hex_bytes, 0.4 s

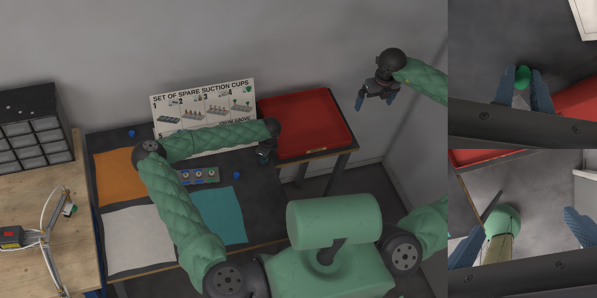R 570 1333 1117, 0 100 0, 96 0 26, 110. L 230 1725 1141, 0 100 0, 49 0 87, 20. Base. Camera 2602, 3 82 57, 100 -4 0

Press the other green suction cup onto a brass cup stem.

8008008008008008000008257D55C0800800800FFF800800800
